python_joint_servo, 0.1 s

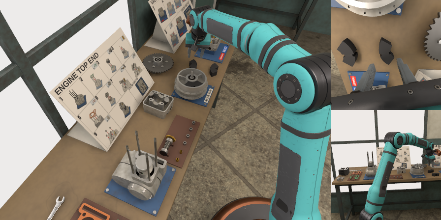R joints 16 21 85 -5 63 25, 864 -254 84, 16 -13 -98, 64 77 1, 50. Base. Camera 204 405 754, 52 -38 -77, -58 -82 1
arm.servo_j([0.286, 0.369, 1.485, -0.085, 1.093, 0.444])
arm.gripper.move(0.050)
base.move(0.000, 0.000, 0.000)

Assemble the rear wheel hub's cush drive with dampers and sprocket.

arm.servo_j([0.284, 0.370, 1.495, -0.092, 1.080, 0.449])
